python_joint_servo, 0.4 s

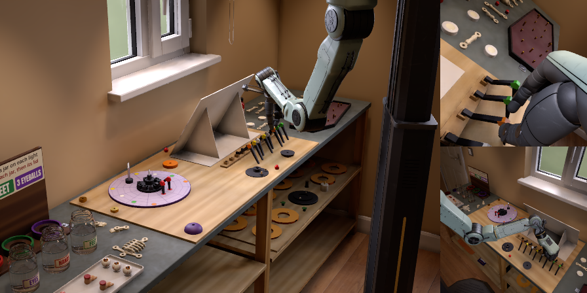R joints 63 23 81 -29 -81 51, 286 -595 99, 0 0 -100, -43 -90 0, 8, tips 20 37 148, 21 76 150, 8 52 89, -13 48 80. Torso joints 689. Base. Camera 281 1857 979, 9 -92 -37, -100 -10 1
arm.servo_j([1.100, 0.401, 1.411, -0.506, -1.408, 0.892])
arm.gripper.move(0.008)
arm.move_thumb(0.020, 0.037, 0.148)
arm.move_index(0.021, 0.076, 0.150)
arm.move_middle(0.008, 0.052, 0.089)
arm.move_ring(-0.013, 0.048, 0.080)
torso.move(0.689)
base.move(0.000, 0.000, 0.000)

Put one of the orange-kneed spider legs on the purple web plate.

arm.servo_j([1.100, 0.396, 1.366, -0.510, -1.362, 0.918])
arm.gripper.move(0.003)
arm.move_thumb(0.020, 0.041, 0.148)
arm.move_index(0.021, 0.071, 0.150)
